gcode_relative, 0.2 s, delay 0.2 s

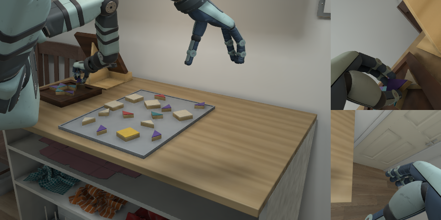R 481 -251 337, 0 0 -100, 100 0 0, 81, tips 13 -10 103, 18 89 104, 3 90 105, -11 90 102. L 263 591 62, -24 37 -90, 51 -74 -44, 17, tips 12 -24 104, 21 -53 105, 5 -54 106, -8 -35 49. Base. Camera 196 -854 499, 28 88 -38, 96 -30 0

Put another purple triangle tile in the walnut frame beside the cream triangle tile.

T2 G91 G1 X0.0 Y0.2 Z-5.5 A0.5 B-0.5 C0.5 S1.5
